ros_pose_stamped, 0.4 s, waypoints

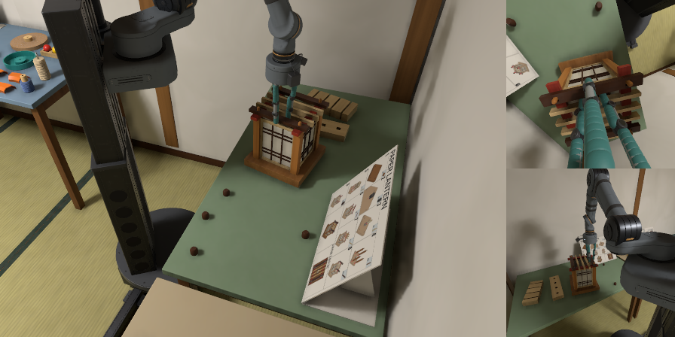R 454 -147 243, 0 0 -100, -96 27 0, 35. Base. Camera 115 -1142 999, 18 70 -69, 97 -24 0
pose: {position: {x: 0.4543, y: -0.1473, z: 0.2433}, orientation: {x: 0.603, y: -0.798, z: 0.002, w: 0.001}}
gripper: {position: 0.0349}
base: {forward: 0.0000, left: 0.0000, turn_left: 0.000}

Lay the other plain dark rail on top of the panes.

pose: {position: {x: 0.4542, y: -0.1472, z: 0.2424}, orientation: {x: 0.603, y: -0.798, z: 0.002, w: 0.001}}
gripper: {position: 0.0499}
